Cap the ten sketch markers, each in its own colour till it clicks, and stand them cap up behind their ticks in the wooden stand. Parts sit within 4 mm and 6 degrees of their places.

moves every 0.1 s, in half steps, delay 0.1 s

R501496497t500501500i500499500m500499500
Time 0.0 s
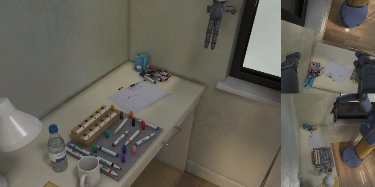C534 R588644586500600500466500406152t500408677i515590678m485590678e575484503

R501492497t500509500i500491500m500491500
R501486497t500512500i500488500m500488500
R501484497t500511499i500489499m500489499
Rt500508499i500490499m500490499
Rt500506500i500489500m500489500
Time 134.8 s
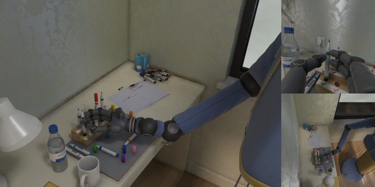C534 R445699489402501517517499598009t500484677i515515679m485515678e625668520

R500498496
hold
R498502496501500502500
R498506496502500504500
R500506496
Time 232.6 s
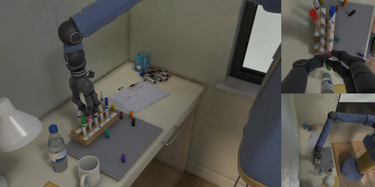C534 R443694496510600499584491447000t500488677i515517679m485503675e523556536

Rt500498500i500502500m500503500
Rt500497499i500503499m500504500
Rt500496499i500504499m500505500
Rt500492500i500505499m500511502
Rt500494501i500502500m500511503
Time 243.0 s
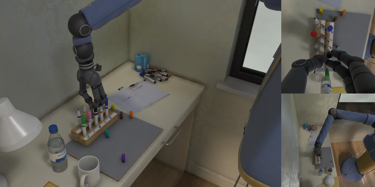C534 R449691505508600499584492447000t500488676i515515679m485502674e531553543

R501516497
R501516497
R501508497t500507497i500486495
R503502496t500503499i500495498
Rt500499500i500501500m500501500
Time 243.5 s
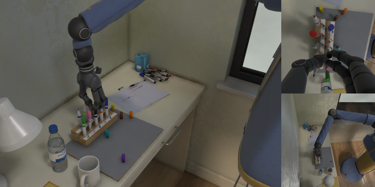C534 R449694505508600498585492447000t500487676i515515679m485502674e530555543

Rt500498500i500502500m500503500
R501498497t500497500i500503500m500504501
Rt500496500i500504500m500505501
Rt500493500i500505499m500511502
Rt500495500i500501499m500511502
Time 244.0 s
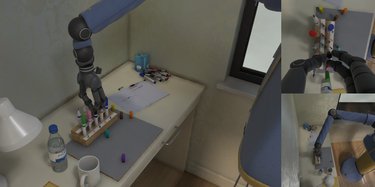C534 R449694505508600498585492447006t500484676i515519679m485506675e530555543

Rm500510502
hold
hold
Ri500499500m500502501
hold
hold
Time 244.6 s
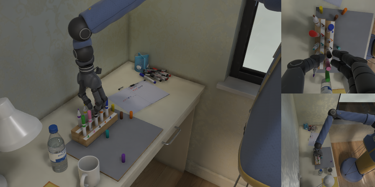C534 R449694505508600498585492447018t500479676i515520678m485519678e531555543

R501490497t500501500i500498499m500499500
R506480499t500505498i500495498m500496498
R522464504501500502500t500501500i500498500m500499500
R544456510500500504500t500505499i500496499m500496499
R576470523500500504500t500509497i500493498m500493498e569476554
R599496533500500504500t500500501i500499500m500499500e584490559
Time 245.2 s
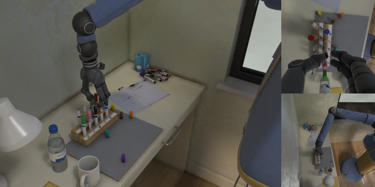C534 R454688506506600499585494447012t500482676i515516677m485517677e537551548

R607520538t500496502i500503501m500503501e588506559
R602536543499500503500m500504502
R594548545
R584558548501500502500i500501501
R567568553500500504500
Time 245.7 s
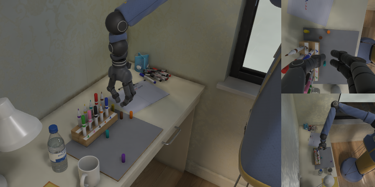C534 R483696520502600499585498447013t500482676i515517678m485517678e565554565

R544572558500500504500e552538522
R515558549502500504500e523530508
R487536534502500504500e499524498
R485516515e491514496
hold
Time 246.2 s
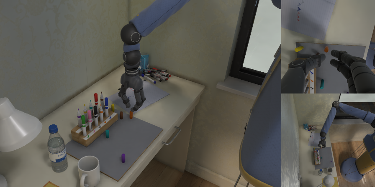C534 R489711532499600499585500447013t500482677i515517678m485517678e570561567

hold
hold
R502512499
R502526499
R501530497
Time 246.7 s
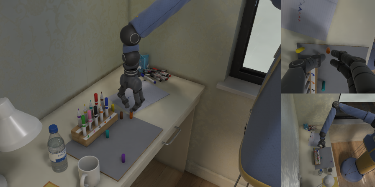C534 R489714533499600500585501447013t500482677i515517678m485517678e570563567

R501528497
R501520497
R501512497e507524501
Re513530502
R503502496
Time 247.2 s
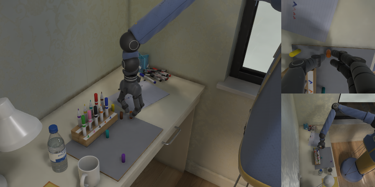C534 R488720533499600500585501447013t500482677i515517678m485517678e569567567

hold
hold
Rt500504500i500495500m500496500
Rt500505500m500495500
Rt500505500i500494500m500495500
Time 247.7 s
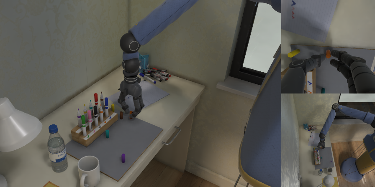C534 R488721533499600500585501447010t500483677i515515679m485515678e570569567

Rt500499500i500499499m500495500
Rm500495500
Rt500503499i500496499m500499500
Rt500507498i500495499m500499499
Rt500508497i500494498m500498498
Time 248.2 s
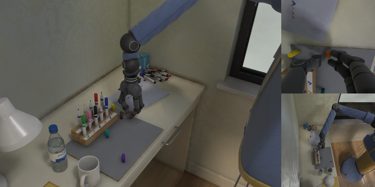C534 R488721533499600500585501447006t500484677i515515679m485509678e570569567

Rt500506498i500493498
R499494498
R499488498
R501478497i500492497
R501468497
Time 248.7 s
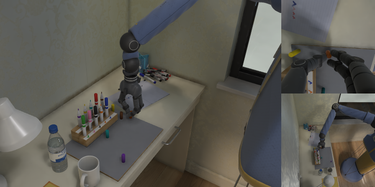C534 R488720533499600500585501447003t500486676i515515679m485508676e570569567

R501456497
R501452497
R501470497
hold
hold
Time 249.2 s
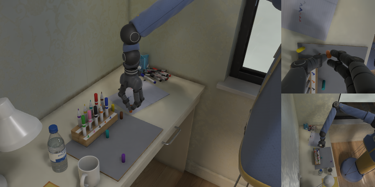C534 R489711533499600500585501447003t500486676i515515679m485508676e573564568

hold
R501496497
R497486490499500498500t500508497i500489496m500498499
R489468479500500496500t500512495i500486494m500494498
R471448459501500493500t500513495i500485494
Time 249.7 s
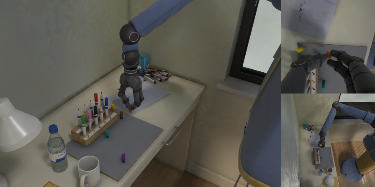C534 R488710532499600499585500447003t500486676i515515679m485507676e572563568

R453432437500500491500m500495498
R438424426500500491500t500511495i500484493
R428422429501500493500
R415430443498500492500e410468451
R401440460498500492500
